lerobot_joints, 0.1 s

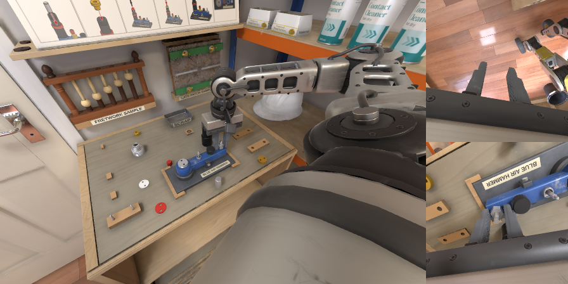R joints 62 87 -73 121 -97 81 -120, 333 -375 84, 1 0 -100, 43 90 1, 24. L joints 123 80 -103 128 106 -101 4, 310 309 239, 0 0 -100, -71 -70 0, 35. Torso joints 476. Base. Head -49 44. Camera 94 -62 473, 47 -54 -69, -75 -66 0
{"right_j1.pos": 61.8, "right_j2.pos": 87.0, "right_j3.pos": -72.8, "right_j4.pos": 120.6, "right_j5.pos": -97.1, "right_j6.pos": 80.6, "right_j7.pos": -120.5, "right_grip.pos": 22, "left_j1.pos": 122.5, "left_j2.pos": 79.8, "left_j3.pos": -102.8, "left_j4.pos": 128.5, "left_j5.pos": 106.4, "left_j6.pos": -101.2, "left_j7.pos": 4.4, "left_grip.pos": 32, "t1.pos": 476.4, "forward.pos": 0.0, "left.pos": 0.0, "turn_left.pos": 0.0, "pan.pos": -48.9, "tilt.pos": 44.0}

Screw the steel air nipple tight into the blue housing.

{"right_j1.pos": 61.3, "right_j2.pos": 86.8, "right_j3.pos": -72.2, "right_j4.pos": 120.3, "right_j5.pos": -96.9, "right_j6.pos": 80.9, "right_j7.pos": -137.3, "right_grip.pos": 22, "left_j1.pos": 122.5, "left_j2.pos": 79.8, "left_j3.pos": -102.8, "left_j4.pos": 128.5, "left_j5.pos": 106.4, "left_j6.pos": -101.2, "left_j7.pos": 4.4, "left_grip.pos": 32, "t1.pos": 476.4, "forward.pos": 0.0, "left.pos": 0.0, "turn_left.pos": 0.0, "pan.pos": -48.9, "tilt.pos": 44.0}
